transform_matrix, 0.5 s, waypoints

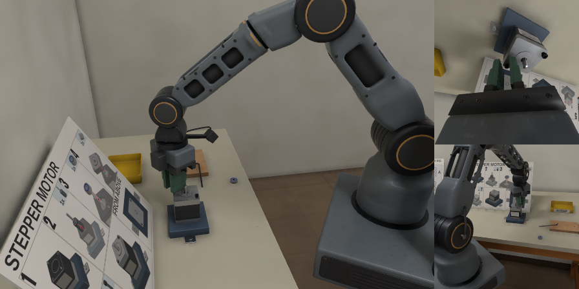R 513 158 101, 0 0 -100, -93 37 0, 15. Base. Camera 138 733 560, 37 -80 -47, -91 -42 -1
matrix: -0.371 -0.929 0.000 0.513 -0.929 0.371 0.000 0.158 0.001 0.000 -1.000 0.101; gripper: 0.015
base: 0.000 0.000 0.000

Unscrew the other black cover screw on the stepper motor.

matrix: -0.767 -0.641 -0.001 0.513 -0.641 0.767 0.000 0.157 0.000 0.001 -1.000 0.100; gripper: 0.002
